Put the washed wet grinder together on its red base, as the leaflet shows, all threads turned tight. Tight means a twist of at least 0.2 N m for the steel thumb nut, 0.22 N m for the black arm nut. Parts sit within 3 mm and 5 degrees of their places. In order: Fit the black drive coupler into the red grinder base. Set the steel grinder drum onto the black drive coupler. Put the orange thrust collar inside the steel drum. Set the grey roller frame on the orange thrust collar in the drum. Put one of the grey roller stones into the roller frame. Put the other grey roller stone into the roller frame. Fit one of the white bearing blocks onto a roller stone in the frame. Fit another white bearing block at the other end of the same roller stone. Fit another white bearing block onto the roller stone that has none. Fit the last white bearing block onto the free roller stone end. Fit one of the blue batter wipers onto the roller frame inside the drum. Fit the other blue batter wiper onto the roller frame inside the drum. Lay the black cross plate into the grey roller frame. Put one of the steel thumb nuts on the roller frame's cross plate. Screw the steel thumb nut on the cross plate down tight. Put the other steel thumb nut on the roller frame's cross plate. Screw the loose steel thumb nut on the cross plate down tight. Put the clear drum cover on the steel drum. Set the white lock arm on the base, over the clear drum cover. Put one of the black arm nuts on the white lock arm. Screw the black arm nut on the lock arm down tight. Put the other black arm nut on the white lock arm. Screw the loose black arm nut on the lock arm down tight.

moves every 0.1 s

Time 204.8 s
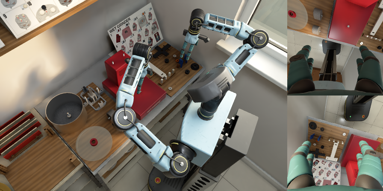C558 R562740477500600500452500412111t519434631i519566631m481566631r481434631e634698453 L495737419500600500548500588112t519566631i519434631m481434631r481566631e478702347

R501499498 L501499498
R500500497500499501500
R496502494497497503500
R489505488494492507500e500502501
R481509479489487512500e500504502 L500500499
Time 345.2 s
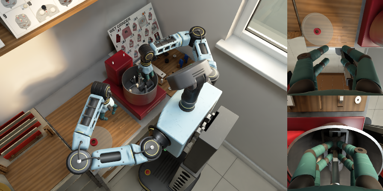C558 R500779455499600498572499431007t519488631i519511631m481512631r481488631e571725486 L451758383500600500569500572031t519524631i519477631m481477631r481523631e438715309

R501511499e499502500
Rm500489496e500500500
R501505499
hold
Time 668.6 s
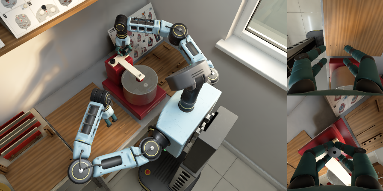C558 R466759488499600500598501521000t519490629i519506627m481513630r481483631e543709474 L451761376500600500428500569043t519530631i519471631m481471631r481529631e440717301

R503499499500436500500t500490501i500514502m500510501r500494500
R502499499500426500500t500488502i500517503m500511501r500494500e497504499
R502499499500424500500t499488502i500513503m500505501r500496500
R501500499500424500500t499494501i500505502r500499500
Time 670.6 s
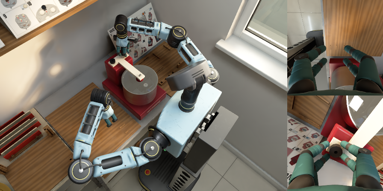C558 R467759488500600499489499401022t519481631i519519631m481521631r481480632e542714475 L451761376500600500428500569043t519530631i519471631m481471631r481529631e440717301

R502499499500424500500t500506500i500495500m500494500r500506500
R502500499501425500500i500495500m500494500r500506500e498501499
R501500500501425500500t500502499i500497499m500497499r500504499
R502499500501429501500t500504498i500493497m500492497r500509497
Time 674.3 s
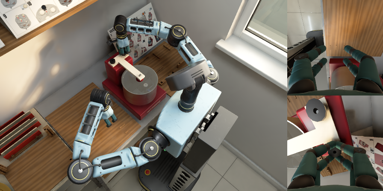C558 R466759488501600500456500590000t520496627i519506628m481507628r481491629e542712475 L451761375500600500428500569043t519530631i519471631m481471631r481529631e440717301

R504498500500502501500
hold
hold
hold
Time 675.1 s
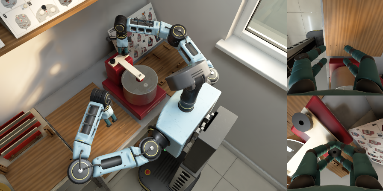C558 R466759488500600500504500600000t520496627i519506628m481507628r481491629e542712475 L451761376500600500428500569043t519530631i519471631m481471631r481529631e440717301

R504498500500546501500e499497499
R504498500500525501500e500497499
hold
hold
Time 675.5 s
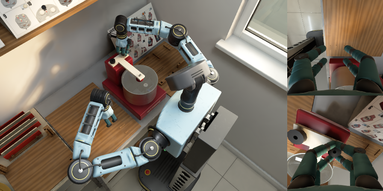C558 R466759488500600500533500594000t520496627i519506628m481507628r481491629e543711475 L451761376500600500428500569043t519530631i519471631m481471631r481529631e440717301

hold
R503498500500523500500
R503498500500545500500
R503498500500561500500
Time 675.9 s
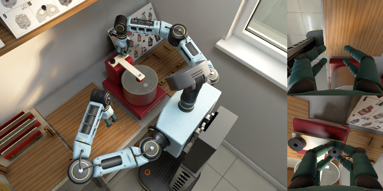C558 R466759488500600500559500581000t520496627i519506628m481507628r481491629e542711475 L451761376500600500428500569043t519530631i519471631m481471631r481529631e440717301

R503498500500563500500e498495497
R503497500500546500500
hold
hold
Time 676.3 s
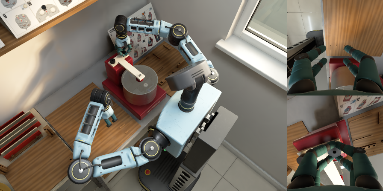C558 R467759488500600500589500545000t520495627i519506628m481507628r481491629e542710474 L451761376500600500428500569043t519530631i519471631m481471631r481529631e440717301

hold
R502497500500503501500
hold
hold
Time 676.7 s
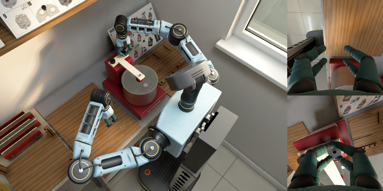C558 R467759488500600499590500544000t520495627i519506628m481507628r481491629e543710474 L451761376500600500428500569043t519530631i519471631m481471631r481529631e440717301

hold
Rt499516491i500472480m500470480r500532478
Rt499503498i500488493m500486492r500516491
Rt498488503i500509501m500507501r500495500
Rt498483504i500517503m500515503r500487502
R502498500t498482503i500519503m500517502r500486501
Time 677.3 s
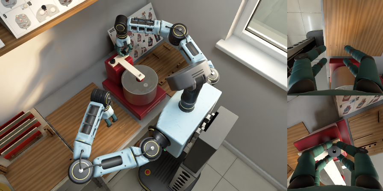C558 R467759488500600500590500543016t519483630i519515630m481515630r481485630e543710474 L451761376500600500428500569043t519530631i519471631m481471631r481529631e440717301

Rt498486502i500518503m500516502r500486502
Rt499496500i500507501m500506500r500491500
Rt500501500i500501500m500499500r500498500
Rt501503500i500497500m500497500r500502500
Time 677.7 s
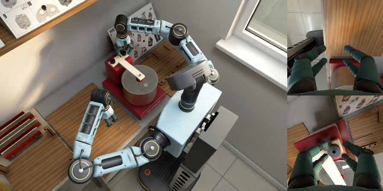C558 R467759488500600500591500542033t518476631i519525631m481524631r481474631e543709474 L451761376500600500428500569043t519530631i519471631m481471631r481529631e440717301

hold
Rt500501500
hold
Rr500501500
hold
R502498500
R502488500
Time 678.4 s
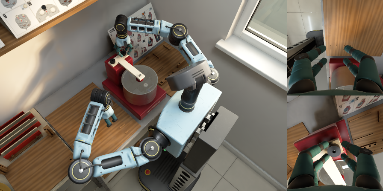C558 R467758488500600500591500542029t518477631i519523631m481522631r481477631e543709474 L451761376500600500428500569043t519530631i519471631m481471631r481529631e440717301

R505475500
R513460500
R524453501
R542460504
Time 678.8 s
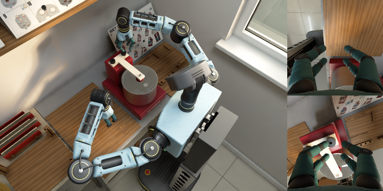C558 R470748488499600500591501542029t518477631i519523631m481522631r481477631e545705474 L451761376500600500428500569043t519530631i519471631m481471631r481529631e440717301

R557473506
R568487508
R572495508e565504518
R573499508e566507513
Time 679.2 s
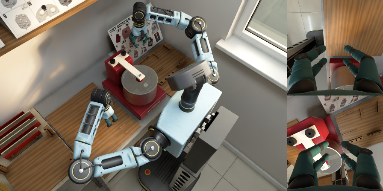C558 R493741491499600500591501542029t518477631i519523631m481522631r481477631e565704481 L451761376500600500428500569043t519530631i519471631m481471631r481529631e440717301

R572502507
R568505505
R563509505
R551510504
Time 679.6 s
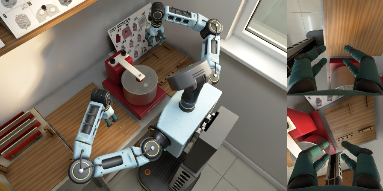C558 R516743493499600500591501542029t518477631i519523631m481522631r481477631e587709483 L451761376500600500428500569043t519530631i519471631m481471631r481529631e440717301

R538509503
R522505501
R511502500
hold
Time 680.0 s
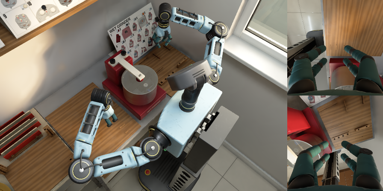C558 R523745494499600500591501542029t518477631i519523631m481522631r481477631e595713482 L451761376500600500428500569043t519530631i519471631m481471631r481529631e440717301

R501500499500500499500
hold
hold
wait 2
R500499498
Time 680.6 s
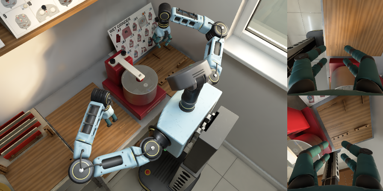C558 R523745494500600500591500542029t518477631i519523631m481522631r481477631e595713482 L451761376500600500428500569043t519530631i519471631m481471631r481529631e440717301

hold
hold
hold
hold
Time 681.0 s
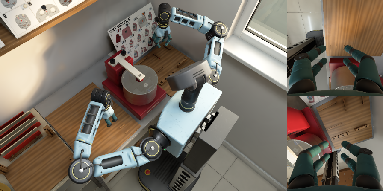C558 R523745494500600500591500542029t518477631i519523631m481522631r481477631e595713482 L451761376500600500428500569043t519530631i519471631m481471631r481529631e440717301

hold
hold
hold
hold
